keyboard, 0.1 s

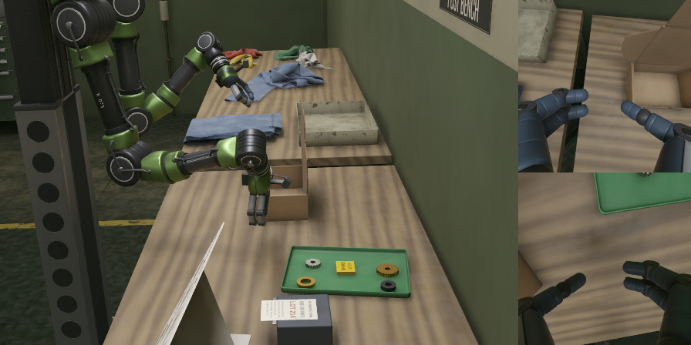R -27 736 1605, 0 100 -2, -21 -2 -98, 46, tips 0 -32 130, 12 31 131, -12 31 130. L -55 554 2135, 58 81 0, -4 2 -100, 40, tips 0 29 129, 12 -28 130, -12 -28 131. Base. Camera 819, -2 35 94, 100 5 0

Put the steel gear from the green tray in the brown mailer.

R> a1 L> a1 w1 B 3 -2 0.0
